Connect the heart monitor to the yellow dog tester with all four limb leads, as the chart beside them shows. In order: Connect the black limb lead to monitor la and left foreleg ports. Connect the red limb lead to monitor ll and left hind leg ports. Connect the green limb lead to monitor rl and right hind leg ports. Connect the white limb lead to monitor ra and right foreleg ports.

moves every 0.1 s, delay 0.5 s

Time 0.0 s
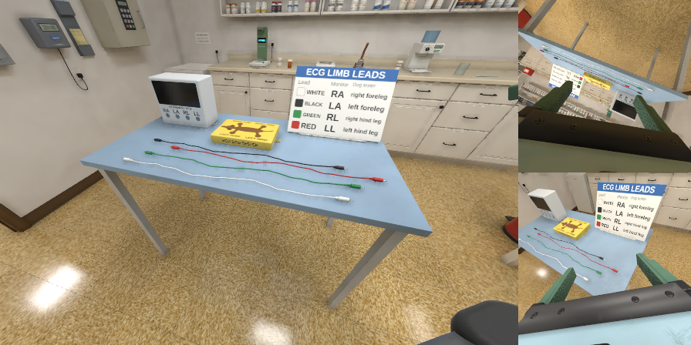C539 R603516325471551581592494538110e642555249 L400547283544556570411523539110e358561185

hold
R500498500 L500498500
R500493499e499495502 L500493500e500496501
R500486499e499489502 L500486499e500490501
R500481500e500483501 L500481499e500484501
R500477500500500500500e500478501 L500477500e499479501
R500473499501500500500e500475501 L500473500501500500500e499475501
R500476499e500477500 L500475500e499477500
R500480500e500481500 L500481500e500481500
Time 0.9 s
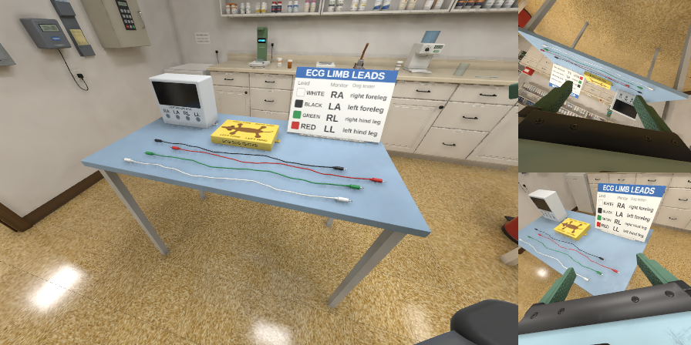C539 R603515325471551581592494538110e642555251 L400547284544556570411523539110e358562186

R500481500e500481499 L500481500e500481500
R500481500e500481499 L500481500e500481499
R500482500e500482499 L500482500e500481499
R500482499e500482498 L500482500e501481499
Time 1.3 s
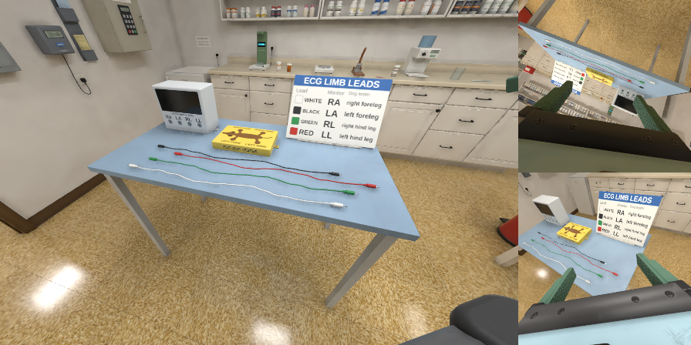C539 R603513327471551581592493538110e641553253 L399545286544556570411522539110e357561188

R500479499e500479498 L500479500e501478498
R500477500e500477498 L500477499e501476498
R500477500e501477497 L500478499e501475497
R500477500e501476496 L500478500e501474496
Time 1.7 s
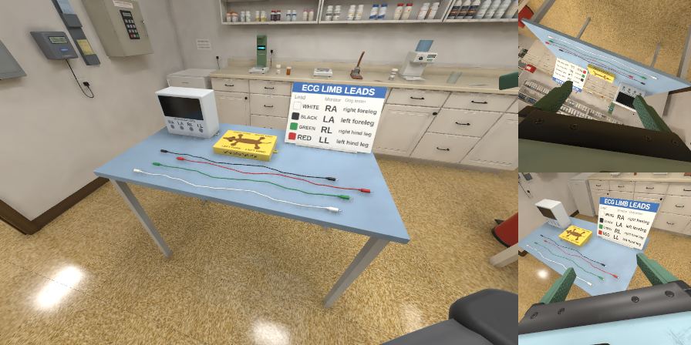C539 R602513330471551581592493538110e641553255 L399545288545556570411523539110e357561191

R500479500e501477496 L500478500e501473496
R500482500e500480495 L500481500e501475495
R499488501e500484495 L499488501e502479494
R499495503499500500500e500490497 L499495501499500500500e502486496
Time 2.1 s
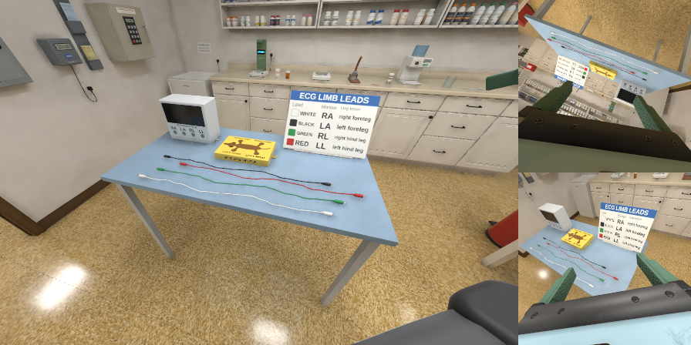C539 R601515333471550581592493538110e640554258 L398546292545556570411522539110e356561194

R499500503e499497500 L500501501e500495498
R500501501 Le500500501
L500499500
hold
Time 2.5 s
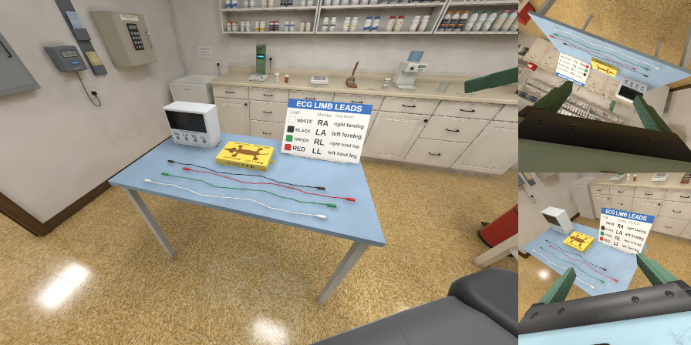C539 R600518340471551581592493537110e639557262 L396550298545556570411522539110e355562198

hold
B501501500
B504503497
B510507493
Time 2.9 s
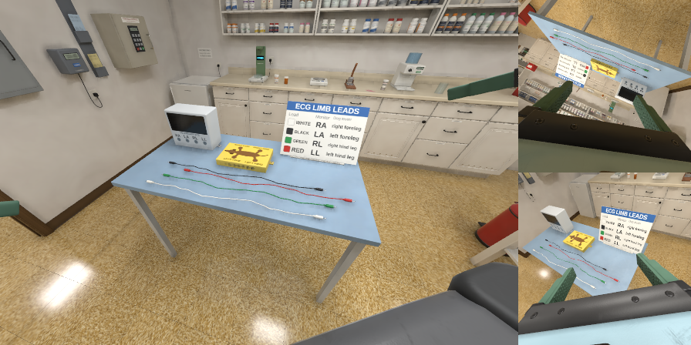C539 R599520341471551581592494538110e638558263 L396552300545556570411523539110e355563199

B516511488
B522516484
R498500502 B528520480
B534524477
B539526474
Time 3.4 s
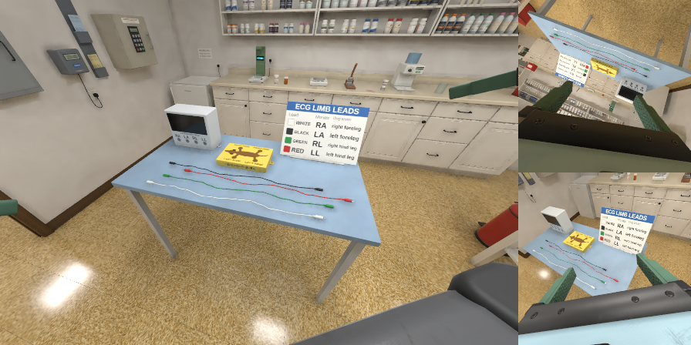C539 R599520341471551581592494538110e637558264 L396552300544556570411523539110e354563200

B542529471
B545531468
B548533466
B551534465
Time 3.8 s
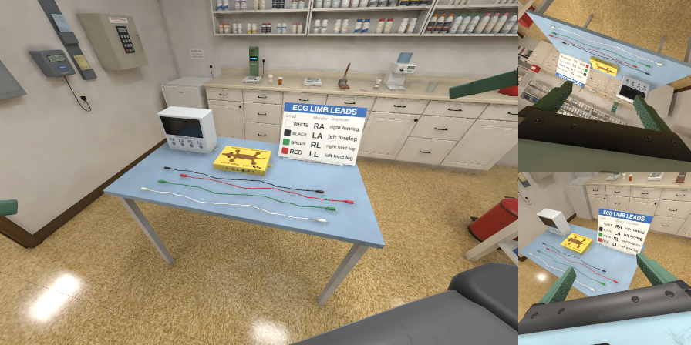C539 R599520342471551581592494538110e636558264 L396552300544556570411523539110e353563202

B552535464
B552535463
B552535463
B551534465
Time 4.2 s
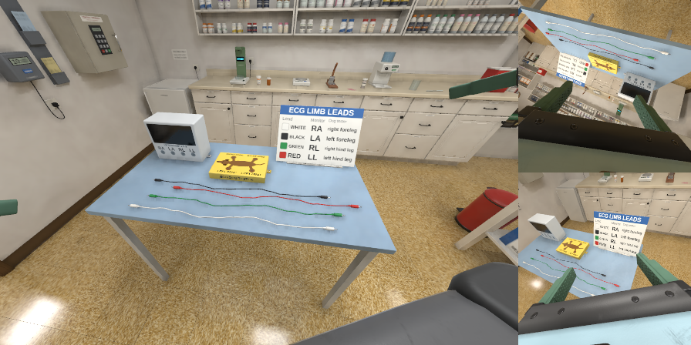C539 R599520342471551581592494538110e636558264 L396552300545556570411523539110e353562203

B549533466
B546532468
B542530470
B539527473
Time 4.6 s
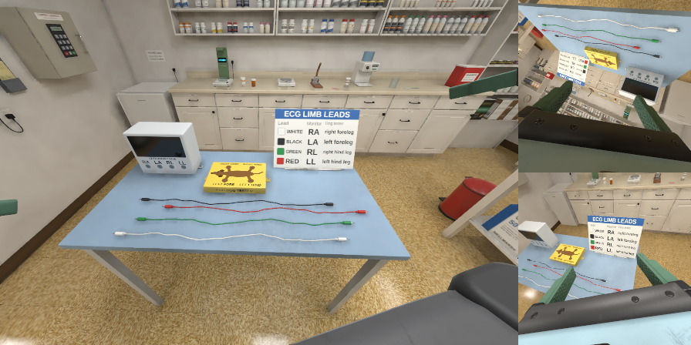C539 R599520341471551581592494538110e637558264 L396552300545556570411523539110e353562203

B534523476
B529520479
B523516483
B517512488
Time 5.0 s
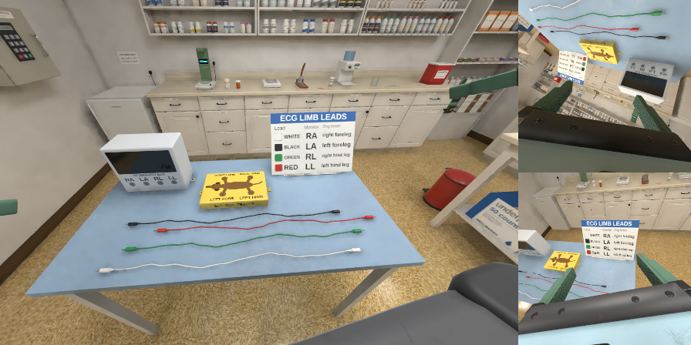C539 R599520341471551581592494538110e637558263 L396552300545556569411523539110e353562202

B511508492
hold
hold
hold
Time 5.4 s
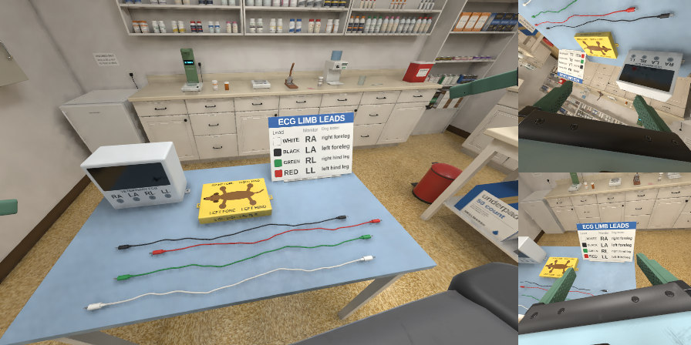C539 R599520341471551581592494538110e638558263 L396552300545556569411523539110e355562200

hold
hold
R496507501498498497460 L499505502499502502460
R495514501497496495460 L501510503497504505460
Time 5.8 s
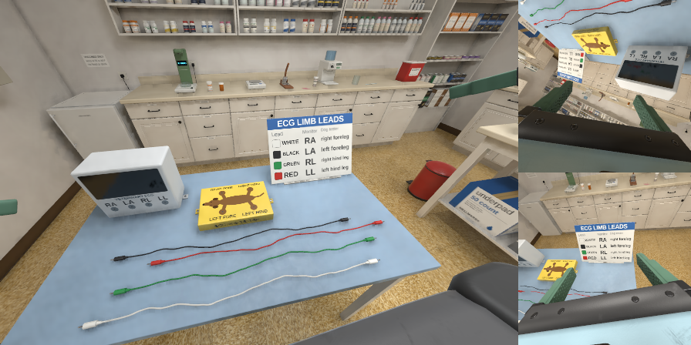C539 R599520341471551581592494538110e639558263 L396552300545556569411523539110e356562198

R493521502496494492460 L502514504495506507460
R490527502494492490460 L501518504494507509460
R489531503493491488460 L499521504494508511460e503427492
R489532503493491487464 L498522505494508511469e508431504
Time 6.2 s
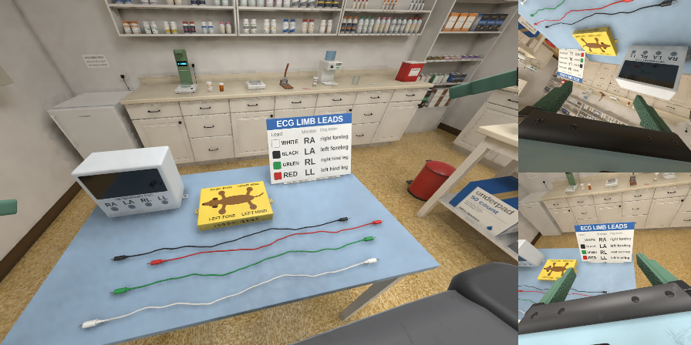C539 R599520341471552580592493538110e638558263 L396552300545557569411523539110e355562199

R489533502493490487500 L501524506493509511500e508448516
R488534503492490487500 L500523506493509512500
R488534503492490487500 L500523506493509512500
R489534502492490487500 L499524506493509512500
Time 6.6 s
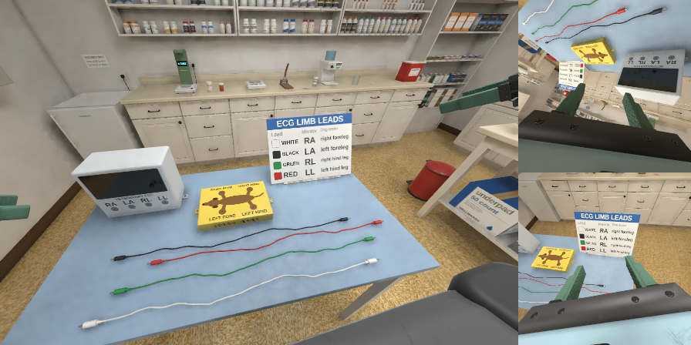C539 R595531342470562573586485548058e638558263 L396559302543567561413515546054e355538196

R489534502492490487500 L499524506493509511500
R490534502493490487500 L499523506493509511500
R490534502493490487500 L499523506493509512500
R490534503492490487500 L499523505493509512500
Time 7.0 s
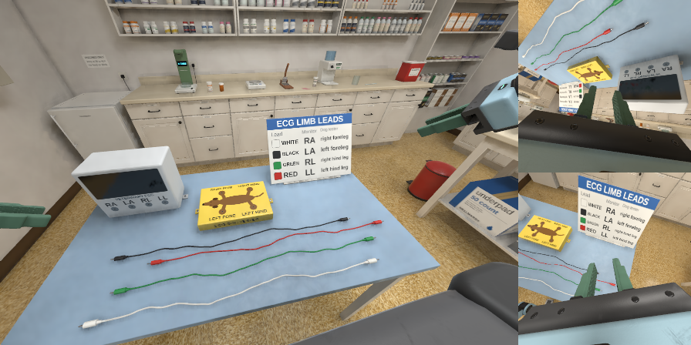C539 R590546344475575561574475562030e639553263 L396569304538580547418505557030e359519205

R490534503492490487500 L499523505493509512500
R491534502493490487500e485463516 L498524506493509512500
R491534502493490488500e482470521 L498523506493509512500
R491534503492490488500e478471525 L498523506493509512500
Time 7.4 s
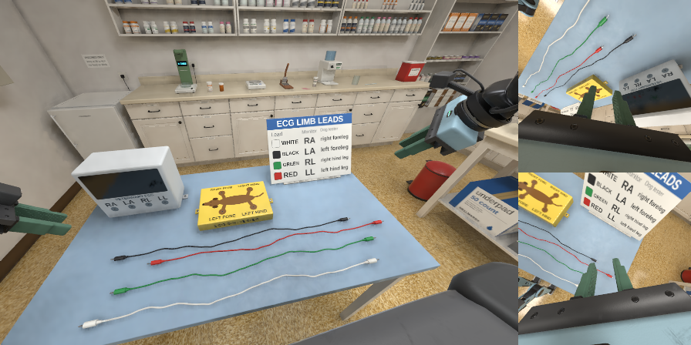C539 R586561345483586548558470576030e639541263 L396580307528590533426498568030e363510218

R492533504492490487500 L498523506493509511500e513501532
R492534503493490487500 L497524506493509511500e510507530
R491533504493490487500 L497523506494509512500e510509529
R492534504493491487500 L497524506493509512500e509513529
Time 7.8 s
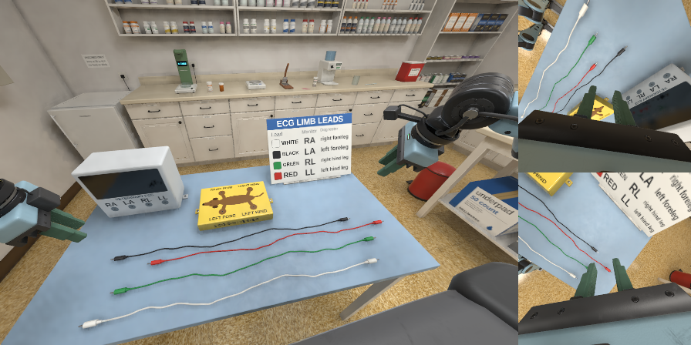C539 R581576347495593535539469587030e633523269 L396591310514597520438493578030e369505233

R493534504493491487500 L497524506493509512500e510515529
R493535504493490487500 L497525507493509512500e510519529
R493536504492490487500 L496526506493509512500e509523528
R494535504493490487500e471519531 L495526507494509511500e508525524
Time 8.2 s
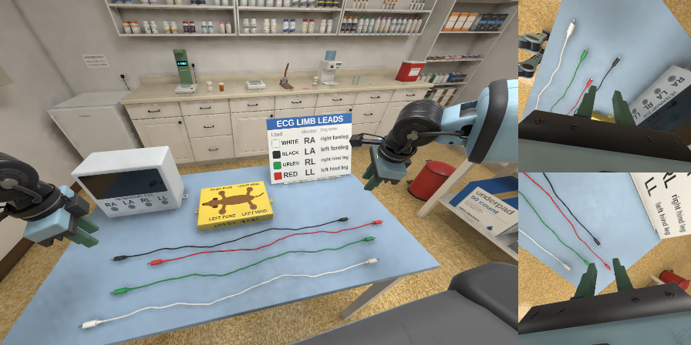C539 R577591348510597524519475595030e620513283 L395601312499600509450492586030e375507247

R495534504493490488500e480530527 L495526506494509511500e507526522
R497533504494492489500e484533523 L496525505494508510500e504530518
R499529504496493491500e487529517 L496522504496506508500e501529513
R500525503497495493500e487522513 L495520503497505506500e499526508
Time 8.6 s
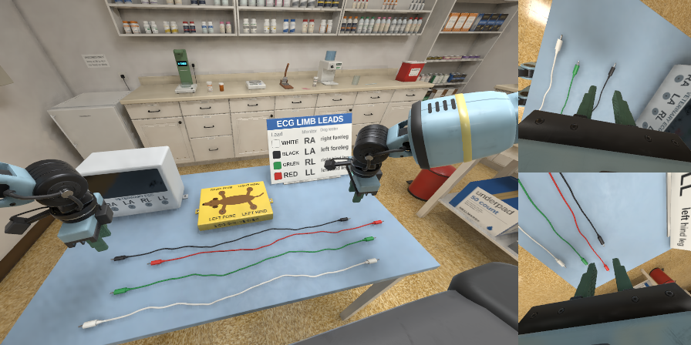C539 R574607350526595515501484599030e604513299 L393612315481598499464494593030e379515259

R501519502497497496500 L495516501498503504500e499520505
R502511502499498498500 L496510501499502502500e499512502
R502506501 L498506500e498508500
R502504500 L499503499
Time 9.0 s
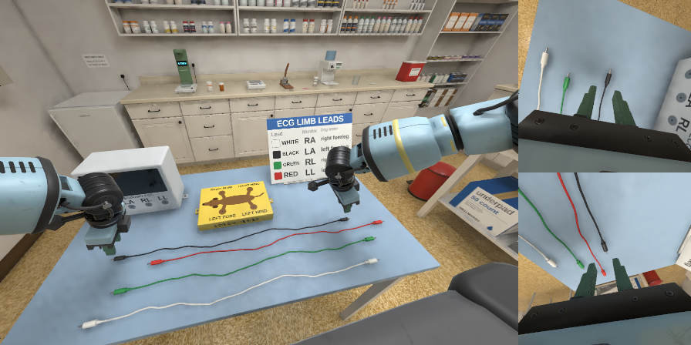C539 R572622352541590510486496599030e596526309 L391623318466594493477498597030e381528267

L500501500
hold
hold
hold
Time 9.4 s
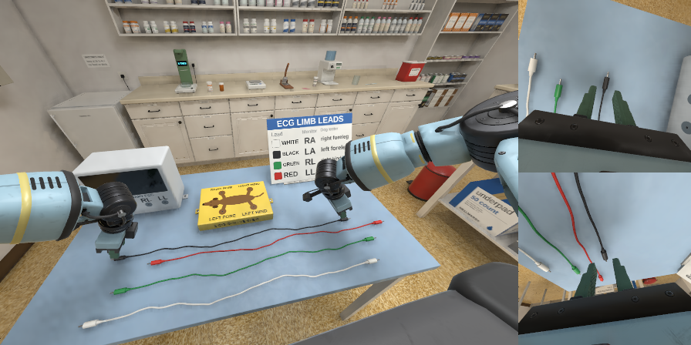C539 R572629353546588509481500598030e593530312 L389629318460591492481500598030e380534268

hold
R502500500500501500500
R507500500501504501500
R512500500502507503500
R517500500503510504500e512495493
R522500500505512504500e513494492
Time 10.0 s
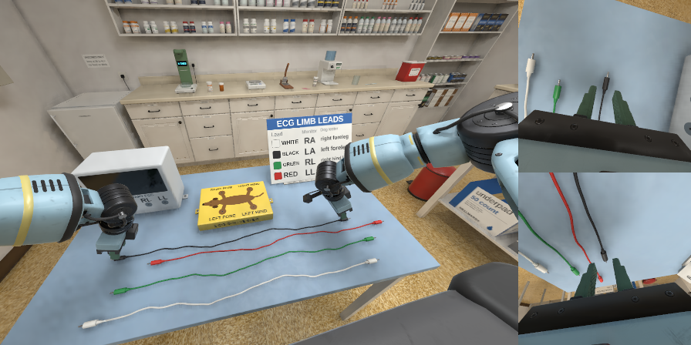C539 R573630353546588509481500598030e593530312 L389630318460592492481500598030e380534268

R526500500506515505500e516494490
R531500499506518506500e522495486
R535497499507519506500e524493483
R538495497507519505500e526495481
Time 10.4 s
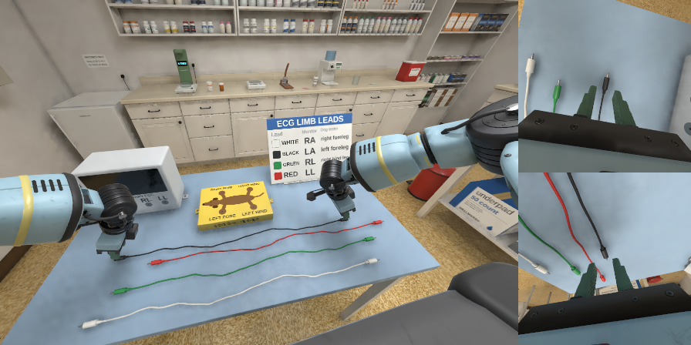C539 R577630353544590507491497600030e597530310 L389630318460592492481500598030e380534268

R538490497507517504500e527493478
R538487496506514503500e525493477 Le501499500
R537483497505510501500
R535484494504508500500
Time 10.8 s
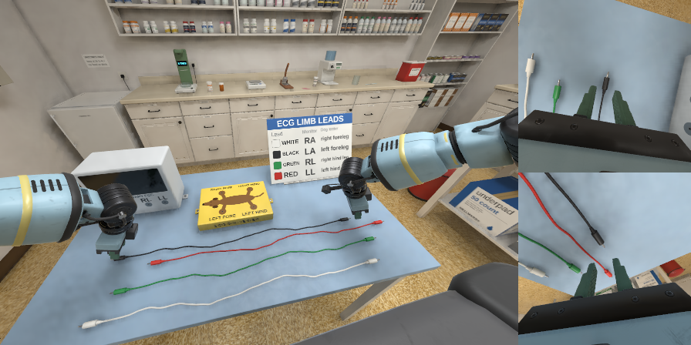C539 R591629352538592505517487598030e606527304 L389629318460592492481500598030e380534268

R533482494504507500500
R532485491503506500500
R530488489502506500500
R526491488501506501500
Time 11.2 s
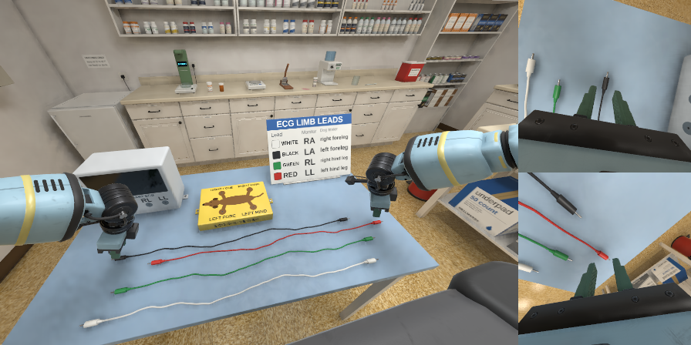C539 R608624351535594506538480590030e617525294 L389630319460592492481500598030e380535269

R522495488501505502500
R517498487501503503500
R512499488501502503500
R508499490500500502500e513519480
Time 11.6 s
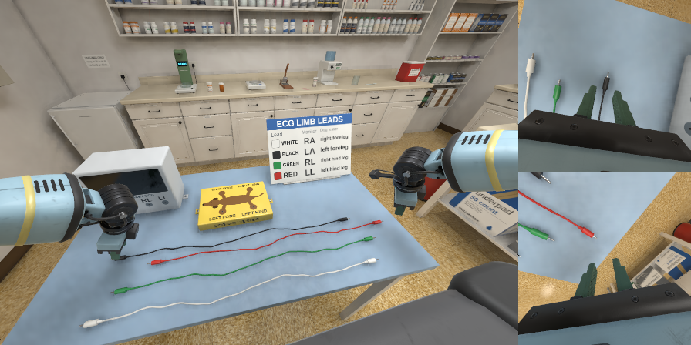C539 R622617347535593508547475585030e627526282 L389630319460592492481500598030e380535269

R505500492499498502500e511522483
R501501494498497502500e509523486
R496500496499496502500e506522489
R492502498499494502500e504523492
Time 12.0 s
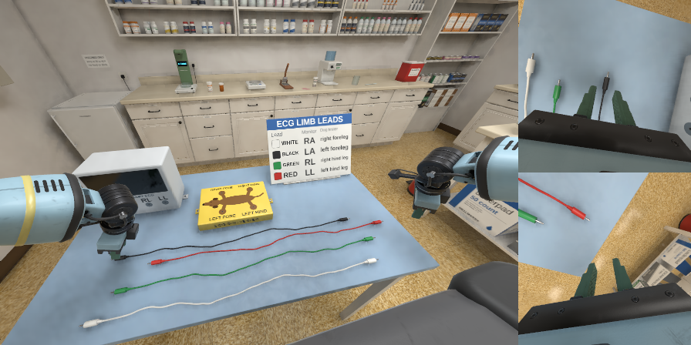C539 R630616342531595507553476581030e634531271 L389630319460592492481500598030e380535269

R489502500499493503500e503525497
R486502503499493503500e501527499
R483501505499493502500e498526501
R480501506499492502500e497526505
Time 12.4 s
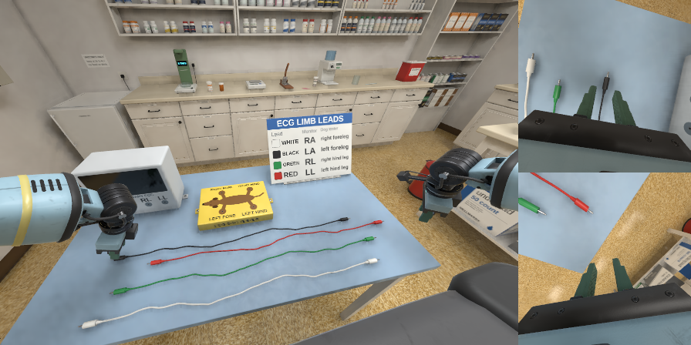C539 R631615338527596507550479584030e638540264 L389629318460592493481500598030e380534268

R479496510500491502500e496522506
R478495510500491501500e494519510
R477498510500491501500e493518512
R477493512501491501500e493515511
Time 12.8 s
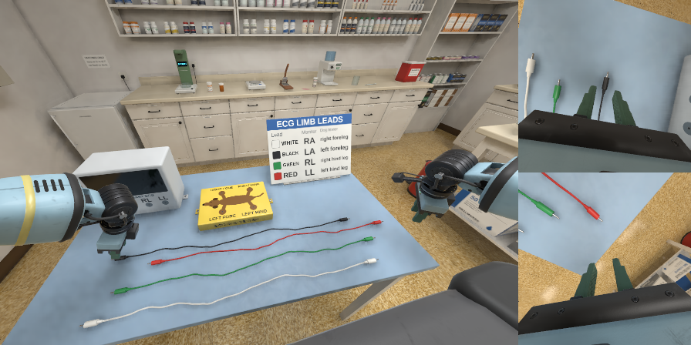C539 R625616339523597508542483589030e639551263 L389630318461592492481500598030e380534268

R478493511501491500500e492514512
R478492510501491500500e491512514
R479491510501492500500e492510513
R481491510501493500500e492507513
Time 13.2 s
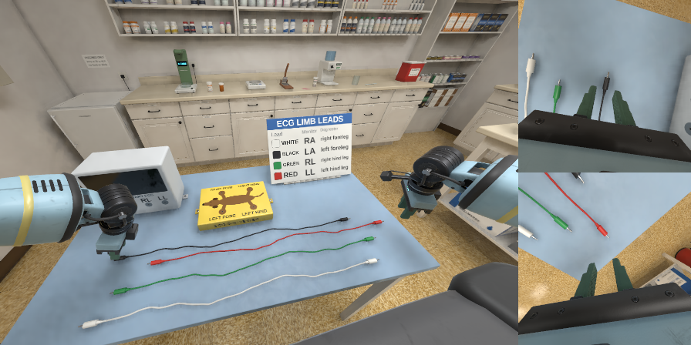C539 R615615343519598511530484594030e637560267 L389630318460592492481500598030e380534268

R483491509501493499500e492506512
R485491508501494499500e493504510
R486493506501495499500
R489493506501496499500
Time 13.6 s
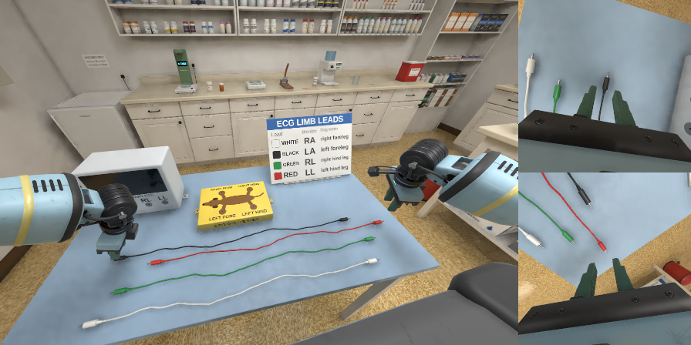C539 R606611348517597514517483597030e633565273 L389629318460592492481500598030e380534268

R492494504501497500500
R494496503501497500500
R496498502
hold
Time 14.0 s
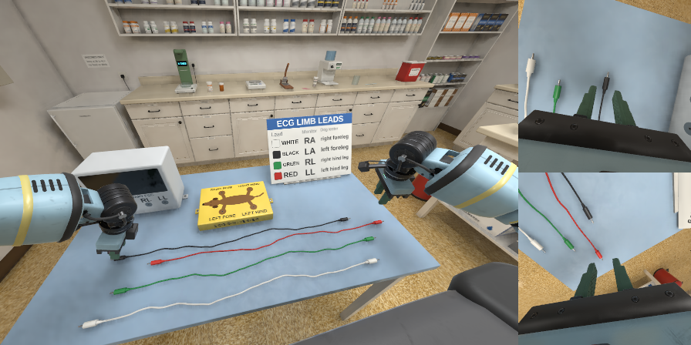C539 R599608352517597518508481598030e630568278 L389630318460592492481500598030e380534268

R500500500
hold
hold
hold
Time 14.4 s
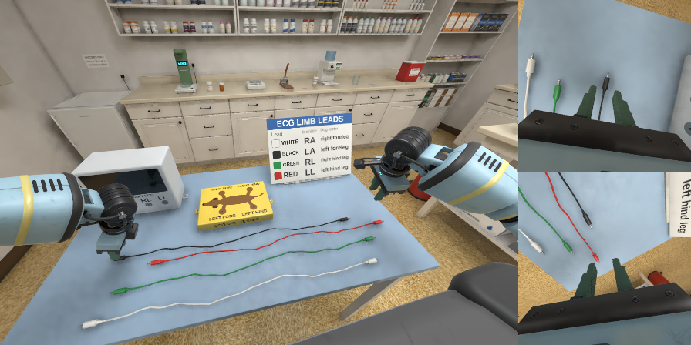C539 R596606353517597519504480598030e628569280 L389630318460592492481500598030e380534268

L497499499500499500500
L493496498501498501500
L488493498501496502500
L484490496502495502500
L479487495503493502500
L474484493503492502500
L471482490503491502500
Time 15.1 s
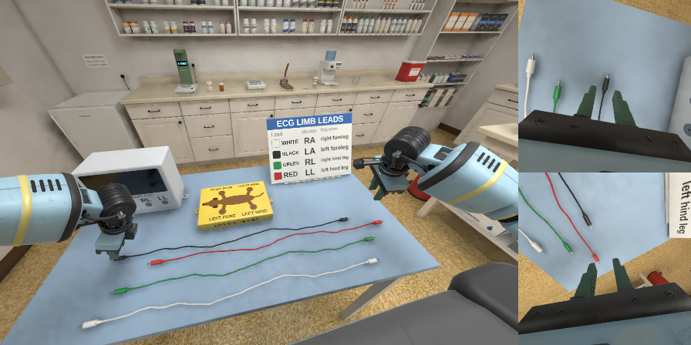C539 R596606353517597519504480598030e628569280 L388629318460591492480499598030e379534267

L468480488504489502500e488486480
L466478485505488502500e487483475
L465477482505487502500
L464476480505486502500
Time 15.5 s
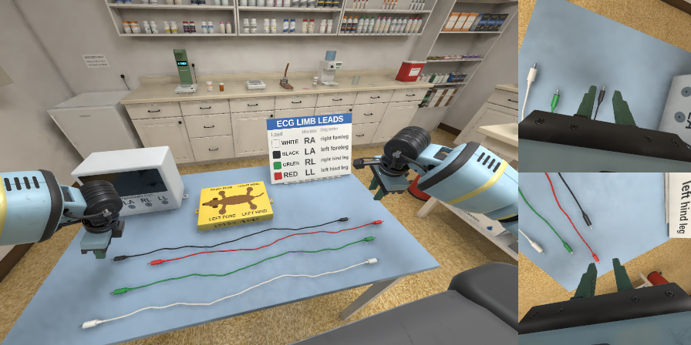C539 R596606353517597519504480598030e628569280 L379623316458590492470495595030e376530262

L465477477505486502500
L466477475505487501500e487490466
L468479473505487501500e489491466
L471481472506487500500e489495463
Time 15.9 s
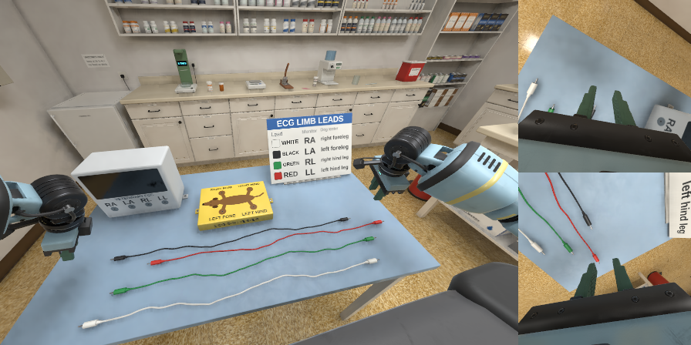C539 R596606354517597519504480598030e628569280 L364614310457590491454487588030e369524251

L473485471505488499500e489500462
L476486472505489499500e490503462
L480489472505490498500e491507462
L484494473505490497500e492511463
